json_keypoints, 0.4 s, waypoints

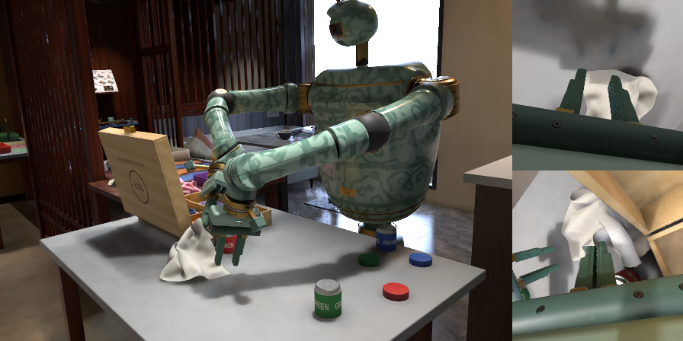R 636 -62 92, 59 28 -76, -15 -88 -44, 2. L 674 85 48, 13 -24 -96, 92 -33 21, 30. Base. Camera 1170 835 437, -61 -77 -21, -78 63 -5
{"right": {"points": [565.4, -95.1, 183.3, 637.5, -52.2, 96.8, 634.1, -71.3, 87.2]}, "left": {"points": [658.3, 113.8, 163.4, 697.0, 76.9, 53.1, 651.2, 93.5, 42.7]}, "base": [0.0, 0.0, 0.000]}

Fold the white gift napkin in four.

{"right": {"points": [565.5, -95.1, 183.2, 637.4, -52.9, 96.3, 634.3, -70.6, 87.5]}, "left": {"points": [658.7, 112.4, 156.3, 697.2, 73.0, 46.9, 647.9, 75.5, 40.0]}, "base": [-0.1, 0.0, 0.000]}
